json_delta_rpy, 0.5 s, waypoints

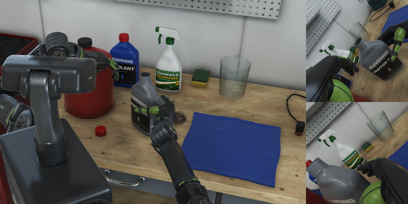R 457 351 1023, -17 96 -21, 99 17 -2, 96, tips 15 -12 123, 21 106 124, 4 106 125, -12 107 122, -28 103 103. L 316 425 1108, 20 14 -97, -98 -4 -20, 77, tips 15 -1 124, 24 -92 125, 7 -92 125, -10 -41 66, -22 -39 59. Camera -150 -725 1835, 42 73 -55, 87 -49 2

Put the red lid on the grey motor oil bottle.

{"right": {"position": {"x": -4.1, "y": 26.4, "z": -4.2}, "rotation": {"roll": 0.0, "pitch": 0.1, "yaw": -0.1}, "thumb": {"thumb_x": 0.1, "thumb_y": 0.4, "thumb_z": 0.4}, "index": {"index_x": -0.1, "index_y": 0.4, "index_z": 0.6}, "middle": {"middle_x": 0.1, "middle_y": 0.2, "middle_z": 0.0}, "ring": {"ring_x": 0.1, "ring_y": -0.4, "ring_z": 0.2}, "little": {"little_x": -0.1, "little_y": 1.2, "little_z": -0.3}}, "left": {"position": {"x": -15.8, "y": 4.8, "z": -111.5}, "rotation": {"roll": -7.7, "pitch": 10.9, "yaw": -3.2}, "thumb": {"thumb_x": 0.1, "thumb_y": -0.1, "thumb_z": 0.0}, "index": {"index_x": -0.1, "index_y": 0.2, "index_z": 0.7}, "middle": {"middle_x": 0.0, "middle_y": -0.2, "middle_z": 0.0}, "ring": {"ring_x": 0.0, "ring_y": 0.8, "ring_z": 0.6}, "little": {"little_x": 1.0, "little_y": 0.3, "little_z": -1.0}}}
